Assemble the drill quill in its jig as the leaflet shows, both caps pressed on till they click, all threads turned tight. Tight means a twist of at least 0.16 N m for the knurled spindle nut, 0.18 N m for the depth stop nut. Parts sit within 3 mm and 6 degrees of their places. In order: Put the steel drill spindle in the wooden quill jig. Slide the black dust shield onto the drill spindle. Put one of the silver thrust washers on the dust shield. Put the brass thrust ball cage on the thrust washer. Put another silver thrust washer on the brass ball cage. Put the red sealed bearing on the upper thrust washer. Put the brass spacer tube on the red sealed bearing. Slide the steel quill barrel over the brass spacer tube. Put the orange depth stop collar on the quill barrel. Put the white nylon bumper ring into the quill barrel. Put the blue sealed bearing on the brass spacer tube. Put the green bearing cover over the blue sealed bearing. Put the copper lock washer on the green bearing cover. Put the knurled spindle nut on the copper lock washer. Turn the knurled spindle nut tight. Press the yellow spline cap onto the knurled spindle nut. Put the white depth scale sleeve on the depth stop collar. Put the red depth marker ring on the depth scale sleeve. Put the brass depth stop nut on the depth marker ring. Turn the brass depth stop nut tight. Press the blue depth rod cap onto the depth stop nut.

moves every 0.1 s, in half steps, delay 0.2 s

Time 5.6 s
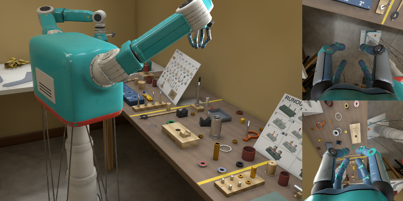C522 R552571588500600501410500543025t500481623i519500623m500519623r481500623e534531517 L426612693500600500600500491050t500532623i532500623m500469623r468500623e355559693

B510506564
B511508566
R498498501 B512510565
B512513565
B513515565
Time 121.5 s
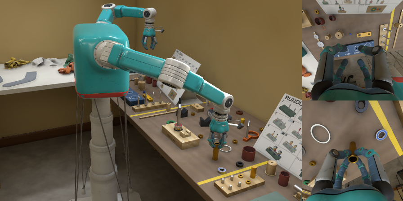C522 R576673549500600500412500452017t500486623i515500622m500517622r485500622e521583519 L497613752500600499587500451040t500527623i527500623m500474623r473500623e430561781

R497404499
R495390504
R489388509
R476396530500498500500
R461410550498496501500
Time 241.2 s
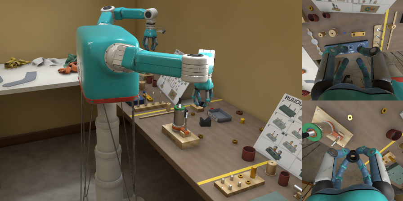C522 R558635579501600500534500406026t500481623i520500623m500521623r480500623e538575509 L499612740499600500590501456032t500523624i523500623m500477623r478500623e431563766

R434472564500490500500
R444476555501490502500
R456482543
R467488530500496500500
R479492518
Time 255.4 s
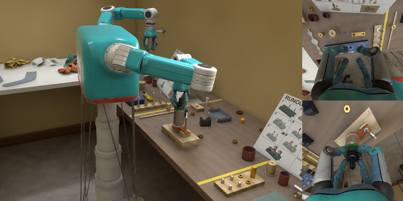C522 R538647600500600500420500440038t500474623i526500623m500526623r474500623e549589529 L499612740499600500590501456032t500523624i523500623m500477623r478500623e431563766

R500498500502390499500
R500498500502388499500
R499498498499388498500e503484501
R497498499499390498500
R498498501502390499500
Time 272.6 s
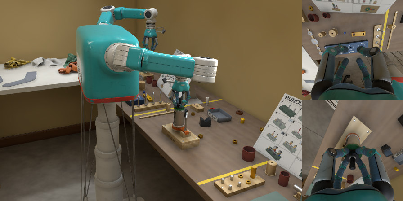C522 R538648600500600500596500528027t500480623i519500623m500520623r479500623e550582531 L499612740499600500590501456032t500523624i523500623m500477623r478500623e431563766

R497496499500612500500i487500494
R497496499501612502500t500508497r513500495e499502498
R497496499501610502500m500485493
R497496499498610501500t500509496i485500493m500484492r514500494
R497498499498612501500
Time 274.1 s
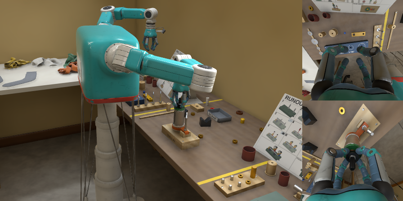C522 R538648600500600500403500475026t500481623i519500623m500520623r480500623e548590529 L499612740499600500590501456032t500523624i523500623m500477623r478500623e431563766

R498496501500612500500e498510501
R498496501500610500500
R498496501501604502500
R498496501501566502500
hold
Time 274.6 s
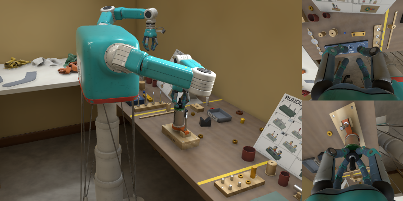C522 R538648600500600500428500570026t500481623i519500623m500520623r480500623e548594529 L499612740499600500590501456032t500523624i523500623m500477623r478500623e431563766

hold
hold
R498496501499494498500t500505498i491500496m500491496r508500497
R498496501499482498500t500501500i499500500m500499500r501500500
R498496501500448500500t500499500i501500500m500501500r499500500
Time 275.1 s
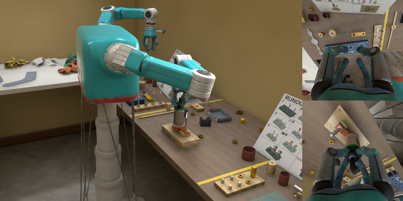C522 R538648600500600500451500587026t500481623i519500623m500520623r480500623e547595529 L499612740499600500590501456032t500523624i523500623m500477623r478500623e431563766

R498496501500414500500t500497500i503500500m500503500r498500500
R499498498502398499500t500497499i503500499m500504499r496500499
R499498498502394499500t500497500i503500500m500504500e502482499
R497498499500394500500t500498500i503500500m500504500r497500500
R497498499499394498500i503500500
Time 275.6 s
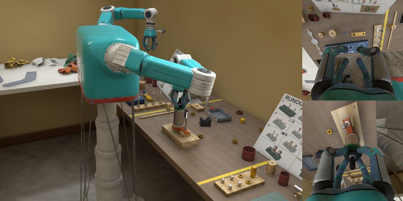C522 R538648600500600500413500549032t500477623i523500623m500523623r477500623e548593529 L499612740499600500590501456032t500523624i523500623m500477623r478500623e431563766

R500498500501394497500t500499500
R499496498502394499500t500499500r499500500
R499496498500394500500
R498498501500394500500e503484503
R498498501502394499500
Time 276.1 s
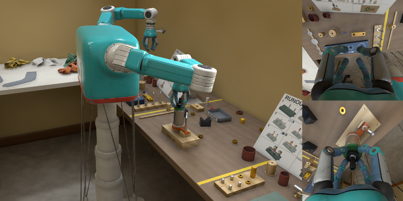C522 R538648600500600500411500455038t500475623i526500623m500526623r475500623e548590529 L499612740499600500590501456032t500523624i523500623m500477623r478500623e431563766

R499498498501394497500
R497498499499394498500
R498496501500402500500
R500498500500438500500
R499498498
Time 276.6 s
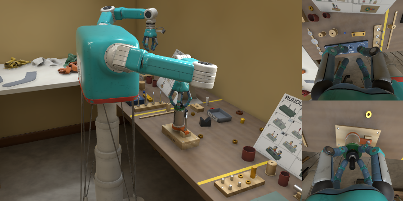C522 R537648600500600500488500401039t500474623i526500623m500526623r474500623e549587530 L499612740499600500590501456032t500523624i523500623m500477623r478500623e431563766

R499498498500496500500
hold
hold
R497498499500506500500t500504500i496500500m500495500r504500500
R497498499500518500500i495500500m500494500
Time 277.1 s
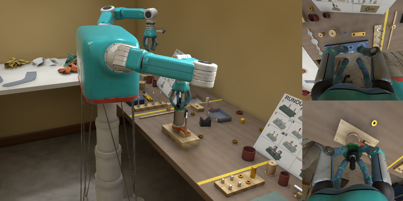C522 R538648600500600500516500401039t500474623i526500623m500526623r474500623e549586530 L499612740499600500590501456032t500523624i523500623m500477623r478500623e431563766

R497496499500552500500t500504500i495500500m500494500r504500500
R498496501500586500500t500504500i495500500m500494500r505500500
R498498501500604500500i499500500m500494500e499508498
R500498500500606500500t500499500m500499499r505500500
R499498498500608500500t500502499i496500499m500495498r503500499
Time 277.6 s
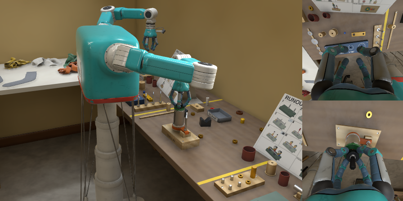C522 R537648600500600500470500405029t500479623i522500624m500521624r479500623e549587530 L499612740499600500590501456032t500523624i523500623m500477623r478500623e431563766

R500498500500608500500t500507497i489500496m500489495r508500496
R500498500500606500500t500510496i486500494m500486494r512500494e499508498
R500498500501606502500
R500496500499608503500t500510496i486500494m500485493r513500494
R498498501499470498500m500484493r514500494
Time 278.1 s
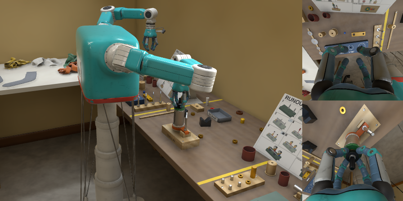C522 R538648600500600500404500472027t500479623i520500623m500520624r480500623e548590529 L499612740499600500590501456032t500523624i523500623m500477623r478500623e431563766

R497498499t500510496i486500494
hold
R497498499500492500500
hold
R500498500500502500500t500512494i484499492m500483491r516499492
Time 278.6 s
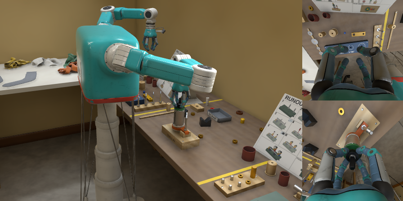C522 R537648600501600500405501468026t500479623i520500623m500519623r480500623e548590529 L499612740499600500590501456032t500523624i523500623m500477623r478500623e431563766

R500498500500506500500m500483492r516499492
R500498500500514500500i484499492r516499492
R498498501500528500500i484499493
R498498501500536500500
R500498500500538500500
R500498500500534500500
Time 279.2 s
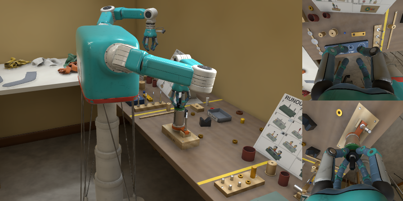C522 R538648600501600500402501480026t500480623i520500623m500519623r481500622e548591529 L499612740499600500590501456032t500523624i523500623m500477623r478500623e431563766

R500498500500520500500
hold
R498498501500502500500
hold
hold
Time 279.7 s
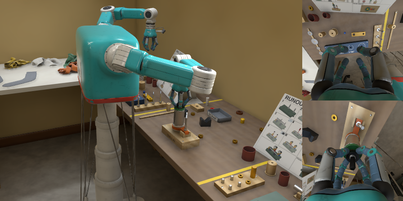C522 R538648600501600500400501502026t500480623i520500623m500519623r481500622e548592529 L499612740499600500590501456032t500523624i523500623m500477623r478500623e431563766

R500496500t500507497i490499496m500489496r509499496
R500494500t500501499i498500499m500498499r502500499
Rt500499500i501500500m500501500r499500500
R497490499t500498500i502500500m500502500r498500500
R497478499t500497500i503500500m500503500r497500500
R499460498t500495500i505500500m500506500r495500500
R504440494m500505499
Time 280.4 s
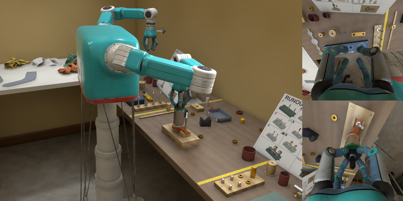C522 R537647600500600500400500502030t500478623i522500623m500521624r479500623e548591529 L499612740499600500590501456032t500523624i523500623m500477623r478500623e431563766

R511428486500502500500t500498500e498452486
R534436468500506500500e488448462
R554454448500508500500e476458445
R566474436500510500500e468476438
R571486432500510500500r499500500
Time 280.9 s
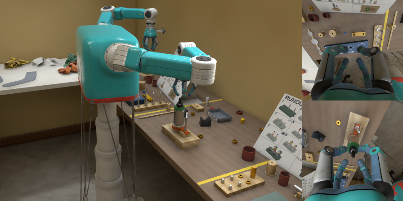C522 R543632595501600500400501505039t500474623i527500624m500526623r474500623e547581525 L499612740499600500590501456032t500523624i523500623m500477623r478500623e431563766

R572494429500510500500
R572494431500510500500
R571494432500510500500
R570494434499508498500
R561494440499508498500
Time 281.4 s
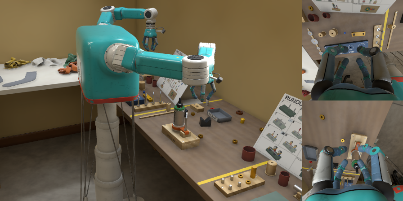C522 R562629577500600500401500515040t500474623i527500624m500527623r473500623e539577510 L499612740499600500590501456032t500523624i523500623m500477623r478500623e431563766

R549494452500506500500
R537494464500504500500
R525496473499504498500
R511498486
hold
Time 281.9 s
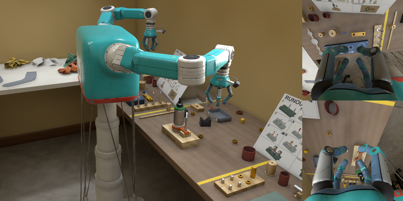C522 R576628564500600500402500520040t500474623i527500624m500527623r473500623e535575505 L499612740499600500590501456032t500523624i523500623m500477623r478500623e431563766

hold
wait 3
B500500505
B499500514
B498500526
R497496499 L494498501 B497501537
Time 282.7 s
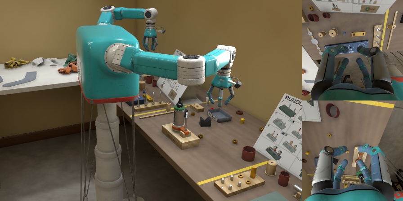C522 R577628563501600500402501521040t500474623i527500624m500527623r473500623e534575505 L498612740499600500590501456032t500523624i523500623m500477623r478500623e430563766

R498496501 L494498501 B497502546
B496503554
R502498504 B495504563
B495505570
L495496498 B495507576
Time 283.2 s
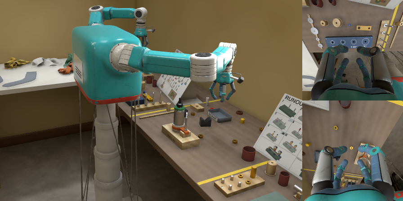C522 R582628580501600500400501507040t500474623i527500624m500527623r473500623e548575516 L481612745499600500595501468032t500523624i523500623m500477623r478500623e410563761

B494509580
B494511586
R498498501 B494513589
L498498501 B495515588
B495518587
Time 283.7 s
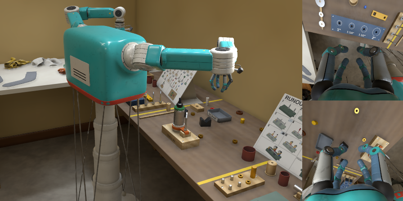C522 R587628613501600500402501482040t500474623i527500624m500527623r473500623e570575543 L446612746499600500600501493032t500523624i523500623m500477623r478500623e374563743

B496520586
B497522583
B499524579
B500526570
B500527557
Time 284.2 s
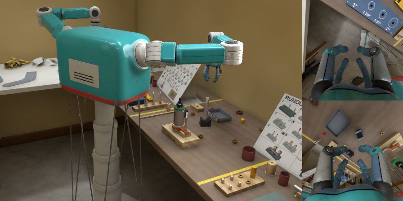C522 R582628648501600500410501456040t500474623i527500624m500527623r473500623e585575576 L410612738499600500598501521032t500523624i523500623m500477623r478500623e341563716

L502498499 B500529542
R502498495 B501530534
L500498500 B501532524
B501533510
R503498497 L504496498
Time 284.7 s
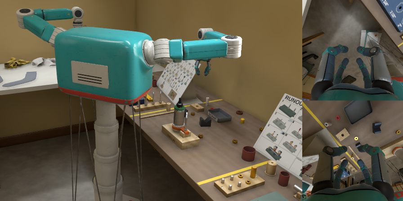C522 R573628674501600500421501439040t500474623i527500624m500527623r473500623e591575605 L387612728499600500592500540032t500523624i523500623m500477623r478500623e324563692

R501496493500500500500
hold
L498498501
hold
hold
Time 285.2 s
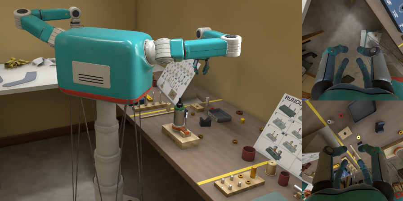C522 R572628677501600500422501437040t500474623i527500624m500527623r473500623e591575607 L385612727499600500591501542032t500523624i523500623m500477623r478500623e323563690

hold
R515504489500502500500t500504500i495500499m500497500r503500500 B500500500
R535516480m500496500r504500500
R554526470500504500500r504500500
R573534461500508500500t500503499i495500499m500495499r505500499
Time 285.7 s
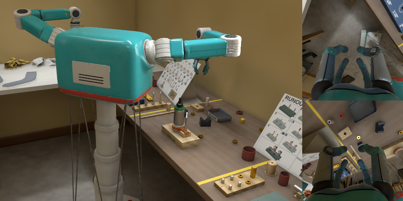C522 R574628676501600500422500437038t500475623i526500623m500526623r474500623e591575606 L385612728499600500591501542032t500523624i523500623m500477623r478500623e323563690

R584540457500508500500t500501500i499500500m500499500r501500500
R586542453500508500500t500503499i495500498m500495498r505500498
R588542452500508500500t500499501i501500501m500501501r499500501
R588542452502508499500m500501501r499500501
R588542452502508499500
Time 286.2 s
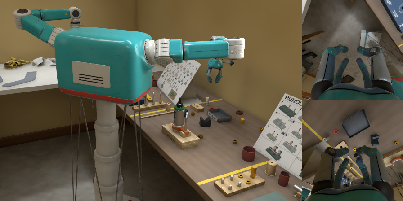C522 R593638666500600500419500442029t500479622i521500622m500521622r479500622e592575595 L385612728499600500591501542032t500523624i523500623m500477623r478500623e323563691

R588542452500508500500
R588546452500508500500
R585550454500508500500
R577560457500508500500
R567570464500506500500
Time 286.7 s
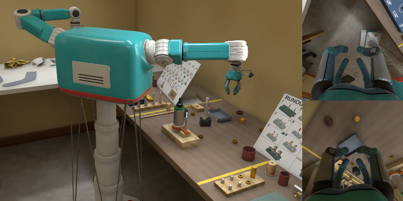C522 R617650654500600500414500448031t500478623i522500623m500522623r478500623e592578589 L385612728499600500591501542032t500523624i523500623m500477623r478500623e323563691

R546578475499504498500
R524574485
R510562493
R503544497
R499526498
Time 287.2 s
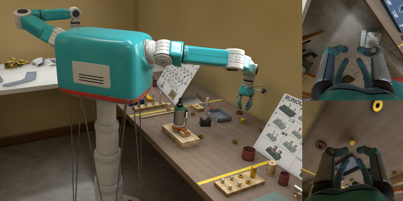C522 R632669646500600499412499452031t500478623i522500623m500522623r478500623e592589592 L386612728499600500591501542032t500523624i523500623m500477623r478500623e323563691

R500510500502502499500
R498502501
hold
hold
hold
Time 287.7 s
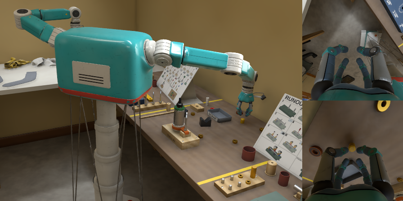C522 R633676645500600500412500453031t500478623i522500623m500522623r478500623e592593594 L385612728499600500591501542032t500523624i523500623m500477623r478500623e323563691

R500510500
R501522502
R499534503
R498536501
R499532498
R499522498
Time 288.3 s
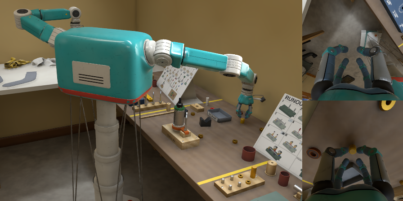C522 R633681646500600500412500453031t500478623i522500623m500522623r478500623e591596596 L385612728499600500591501542032t500523624i523500623m500477623r478500623e323563691

R499510498
hold
R500498500
hold
Rt500505500i495500500m500496500r504500500
Rm500495500r505500500
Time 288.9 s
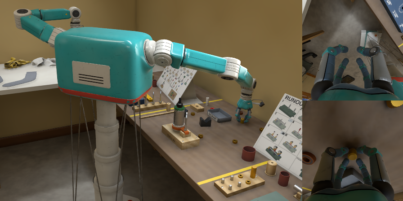C522 R632687646500600500412500453031t500478623i522500623m500522623r478500623e590600597 L385612728499600500591501542032t500523624i523500623m500477623r478500623e323563691

Rt500506500i494500500m500495500r505500500
Rt500506500i494500500m500495500r505500500
Rt500506500i494500500m500495500r505500500
Rt500501500i499500500m500499500r503500500
R499498498t500510494i485500491m500485492r515500492
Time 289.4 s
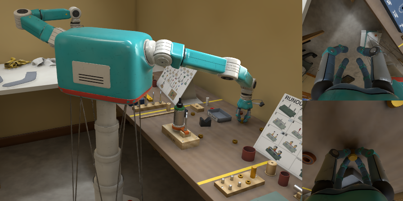C522 R633686646500600500412500453019t500485624i516500624m500517624r483500624e590600598 L385612728499600500591501542032t500523624i523500623m500477623r478500623e323563691

Rt500520487i472500480m500472481r527500481
Rt500526482i465500471m500465472r535500472
hold
R499494498t500524483i466500473m500466474r533500474
R500478500
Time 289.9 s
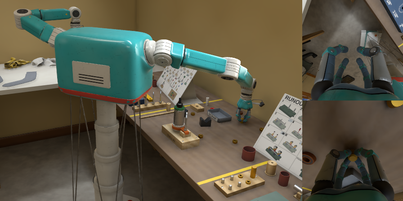C522 R632687646500600500412500453015t500487623i514500622m500515622r486500622e590600597 L385612728499600500591501542032t500523624i523500623m500477623r478500623e323563691

R500458500
R500432500
R499410498
R498398501500498500500
R493394503
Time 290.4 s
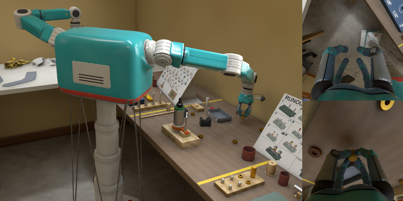C522 R633676646500600500412500453015t500487622i514500622m500515622r486500622e592594595 L386612728499600500591501542032t500523624i523500623m500477623r478500623e323563691

R474400511498494501500
R453408523500488500500
R434422533500486500500e498456490
R424434536500488500500e498464496
R418440538499488503500e499472507
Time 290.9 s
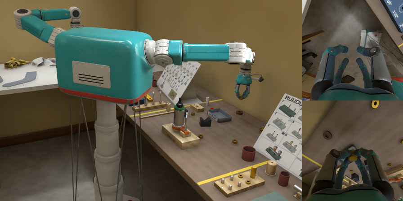C522 R625651650501600500415501448015t500487622i514500622m500515622r486500622e592579588 L385612728499600500591501542032t500523624i523500623m500477623r478500623e323563691

R419440540499488503500e499480512
R419440540500488500500e499488513
R421442539500488500500
R429448533501488502500
R442456528501490502500
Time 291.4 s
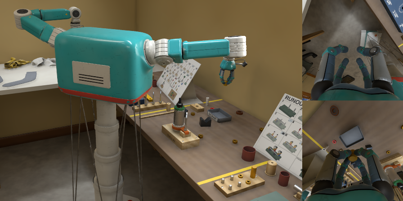C522 R604635661501600500421501438015t500487622i514500622m500515622r486500622e592572590 L385612728499600500591501542032t500523624i523500623m500477623r478500623e323563691

R457466521500494500500
R470476516500496500500
R484486507
hold
hold
